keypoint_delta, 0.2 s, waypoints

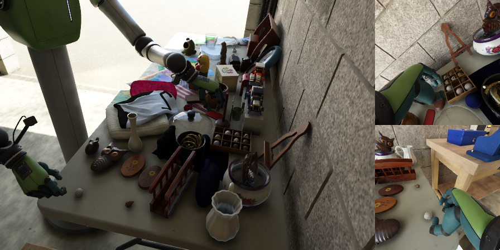R -339 608 503, 45 83 32, 57 1 -82, 21, tips 16 22 106, 17 72 107, 6 44 73, -10 40 65, -21 40 59. L 124 531 837, 28 96 -8, -93 29 20, 19, tips 15 -29 124, 24 -62 126, 7 -63 126, -10 -40 67, -21 -39 59. Camera 671, 3 59 80, 100 -4 0

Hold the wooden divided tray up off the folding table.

R506528504494501503501501494t500496500i499504501m500500501r500500502l500500501 L504544492506498502494502504t501493498i499504499m499504498r500500498l500500500
